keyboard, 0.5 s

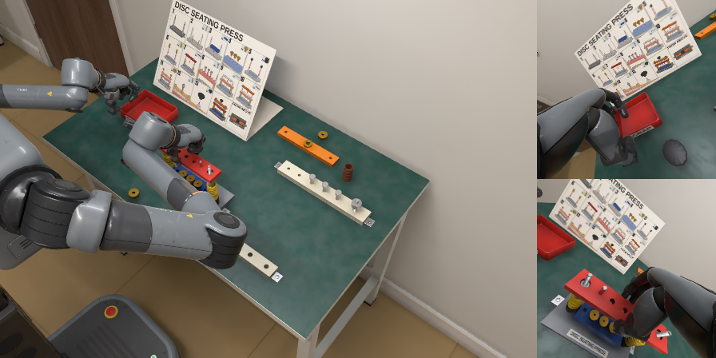R -220 1065 915, -1 100 0, 62 0 78, 38, tips 16 17 123, 26 71 125, 6 71 124, -14 43 56. L -424 1078 1115, 0 100 0, -48 0 -88, 19, tips 17 -22 108, 26 -70 109, 6 -44 75, -13 -40 67. Base. Camera 1222, 0 79 62, 100 0 0

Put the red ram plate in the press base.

R> d1 f31 x15
